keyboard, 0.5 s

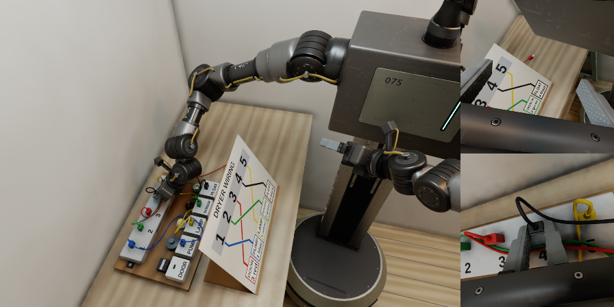R -320 976 640, -64 76 9, 28 13 95, 19. L 259 670 562, -42 50 76, 82 57 8, 110. Base. Camera 1058, -4 77 64, 100 6 0

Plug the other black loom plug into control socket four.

R> a1 f4 s5 i6 l2 x19
